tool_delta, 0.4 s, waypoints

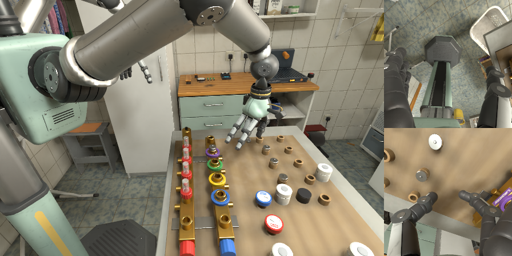R 197 382 561, 0 100 0, -82 -1 -57, 35, tips 0 -27 145, 23 102 129, 0 26 147, -23 103 129. L -252 243 844, 0 100 0, 83 0 -56, 126, tips 0 76 145, 23 -74 147, 0 -74 147, -23 -74 147. Base. Camera 482, -2 52 85, 100 4 0

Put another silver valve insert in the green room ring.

R517449523500499580501t500500500i500500500m500500500r500500500 L500500500 B500500500
